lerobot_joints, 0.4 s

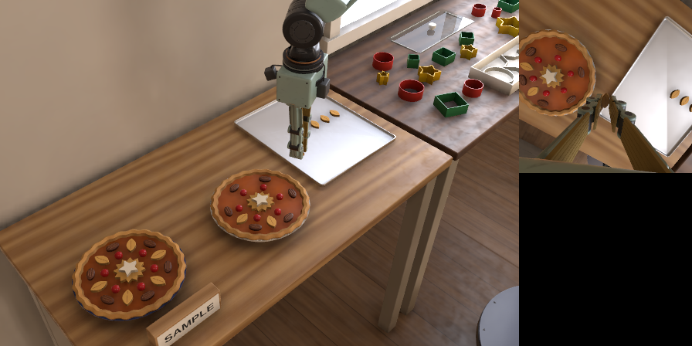R joints 55 45 96 -1 38 12, 498 -676 107, -1 -1 -100, -91 -41 2, 19. Torso joints 155. Camera 1292 67 998, -49 -55 -67, -74 67 -1
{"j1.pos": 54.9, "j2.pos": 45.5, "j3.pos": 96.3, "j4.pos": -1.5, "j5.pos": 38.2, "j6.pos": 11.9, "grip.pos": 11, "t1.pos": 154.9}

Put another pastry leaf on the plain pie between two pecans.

{"j1.pos": 48.6, "j2.pos": 46.0, "j3.pos": 96.1, "j4.pos": -0.2, "j5.pos": 38.1, "j6.pos": 8.0, "grip.pos": 10, "t1.pos": 154.9}
